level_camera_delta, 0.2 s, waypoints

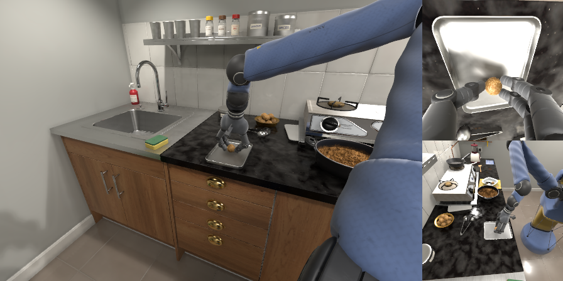R 90 388 731, 0 94 34, -88 -16 45, 27, tips 0 -25 176, 15 25 178, -15 24 178. Base. Head -43 26. Camera 421, 0 44 90, 100 0 0

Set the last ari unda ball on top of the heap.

R500482500500500500485t500505499i500497500m500496499 B500500500 E501501
